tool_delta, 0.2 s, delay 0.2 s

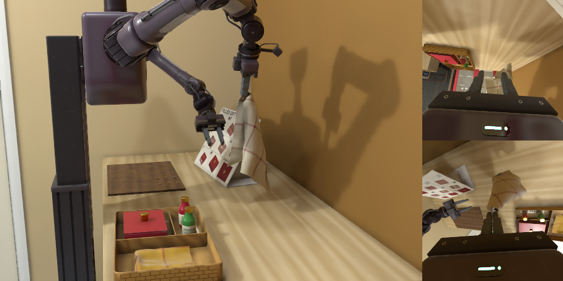R 104 160 1558, -9 94 33, 9 34 -94, 2. L 13 370 1791, 22 61 -76, 96 -1 28, 39. Base. Camera 573, 0 20 98, 100 1 0

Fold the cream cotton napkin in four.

R500500500500500500502 L500500500 B500500500
